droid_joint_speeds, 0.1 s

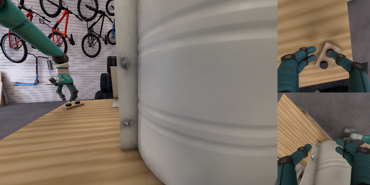R joints 140 68 -69 77 -74 115 39, 564 -229 995, 0 1 -100, -99 -11 0, 60, tips 0 -39 146, 12 38 146, -12 37 147. L joints 54 115 -65 68 133 -60 -98, 366 717 692, 2 0 -100, -46 89 -1, 37, tips 0 27 145, 12 -27 146, -12 -27 146. Torso joints 267. Base. Head 34 12. Camera 161 53 845, 81 55 -21, 56 -83 0

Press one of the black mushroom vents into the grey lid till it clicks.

[0.00, 0.01, 0.00, 0.01, 0.00, 0.00, 0.00, 0.53, 0.000, 0.000, 0.000, 0.000, 0.000, 0.000, 0.000, 0.000, 0.000, 0.01, -0.28, 0.02, -0.49, -0.02, -0.15, -0.22, 0.69, 0.000, 0.000, 0.000, 0.000, 0.000, 0.000, 0.000, 0.000, 0.000, 0.000, 0.000, 0.000, 0.00, 0.00, 0.00]
